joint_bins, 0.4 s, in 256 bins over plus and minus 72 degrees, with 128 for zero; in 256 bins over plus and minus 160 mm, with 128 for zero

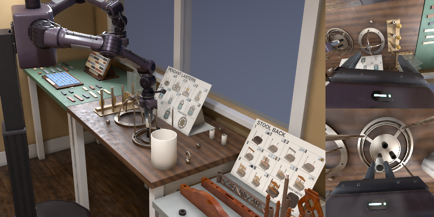R joints 84 29 -120 67 -57 7 121, 556 -237 111, 0 0 -100, 18 -98 0, 26. L joints 114 22 -112 93 -76 21 159, 505 87 361, 0 0 -100, 0 100 0, 110. Torso joints 926. Base. Camera -67 -2121 990, 32 87 -38, 94 -35 0

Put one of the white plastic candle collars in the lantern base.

127 127 128 127 129 128 128 0 128 128 128 128 128 128 128 255 128 128 128 128
